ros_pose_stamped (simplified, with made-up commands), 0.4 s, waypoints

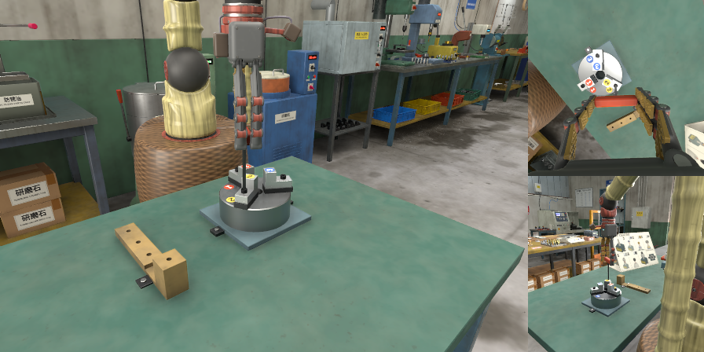R 518 51 212, 1 0 -100, 100 -7 1, 79. Camera 1087 -90 388, -87 28 -41, 30 96 2
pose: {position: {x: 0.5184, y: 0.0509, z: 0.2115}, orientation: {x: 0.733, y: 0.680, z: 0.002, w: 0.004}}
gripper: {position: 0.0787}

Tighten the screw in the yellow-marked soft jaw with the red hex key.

pose: {position: {x: 0.5184, y: 0.0508, z: 0.2110}, orientation: {x: 0.923, y: 0.384, z: 0.001, w: 0.004}}
gripper: {position: 0.0697}
